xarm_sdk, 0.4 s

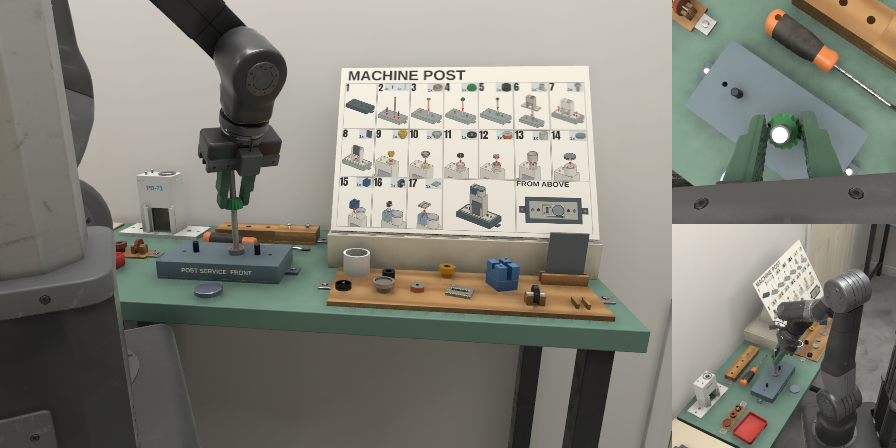R 266 -249 124, 46 7 -88, 14 -99 0, 26. Camera -490 -96 303, 88 -39 -28, -40 -91 -1
arm.set_servo_cartesian([265.6, -248.8, 124.3, 179.9, -28.0, 8.3])
arm.set_gripper_position(201)

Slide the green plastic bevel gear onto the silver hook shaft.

arm.set_servo_cartesian([266.0, -248.8, 100.5, 179.8, -27.9, 8.3])
arm.set_gripper_position(125)
